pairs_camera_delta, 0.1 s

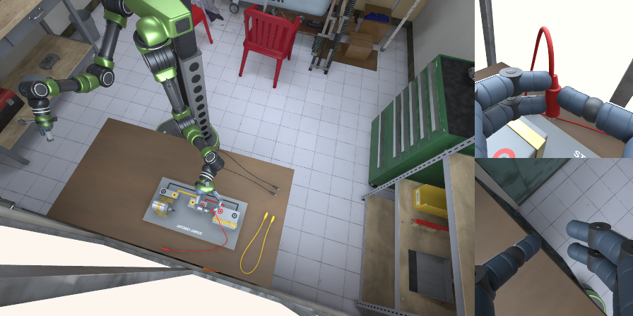R -889 -103 1110, -45 53 71, -57 -79 23, 23, tips 0 -21 145, 12 19 146, -12 19 146. L -111 237 1025, 28 92 -28, -95 22 -23, 5, tips 0 11 127, 12 -10 130, -12 -12 130. Base. Camera 2095, 4 -42 -91

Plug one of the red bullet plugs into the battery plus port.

R: position x=+0 y=+0 z=+0 rotation rx=+0.0 ry=-0.1 rz=+0.1 grip=+1 thumb thumb_x=+0 thumb_y=+0 thumb_z=+0 index index_x=+0 index_y=+0 index_z=+0 middle middle_x=+0 middle_y=+0 middle_z=+0 | L: position x=+33 y=-7 z=+32 rotation rx=-4.0 ry=+9.0 rz=-1.8 grip=-5 thumb thumb_x=+0 thumb_y=-9 thumb_z=-6 index index_x=+0 index_y=+9 index_z=-5 middle middle_x=+0 middle_y=+9 middle_z=-5 | base forward=+0 left=+0 turn_left=+0.0
